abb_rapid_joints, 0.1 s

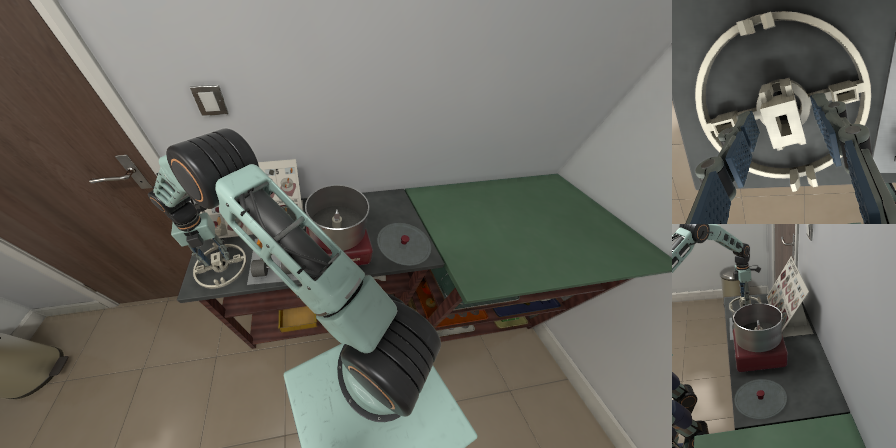R joints -27 56 6 73 -8 51 38, 560 306 53, 1 -1 -100, -6 -100 1, 54. Torso joints 378. Base. Camera -8 103 713, 61 -28 -75, -41 -91 0
MoveAbsJ [-26.6,56.2,6.3,72.7,-7.5,51.5,38.0], vmax, fine, tool0;
g_MoveTo 54.1;
Set_torso [378.3];
Set_base [0.0,0.0,0.0];

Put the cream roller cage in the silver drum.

g_MoveTo 14.1;
Set_base [0.0,-0.1,0.0];
